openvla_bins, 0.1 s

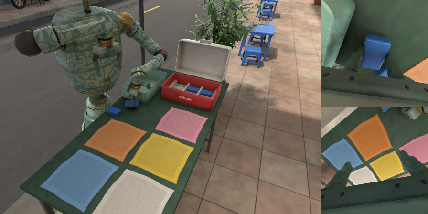R -241 -176 1022, -2 81 59, 69 -42 60, 110. L -181 -31 1411, -21 78 59, -11 58 -81, 50. Base. Camera 854, 2 -81 -59

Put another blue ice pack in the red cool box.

128 128 128 128 128 128 255 129 116 119 128 128 129 102 128 128 128
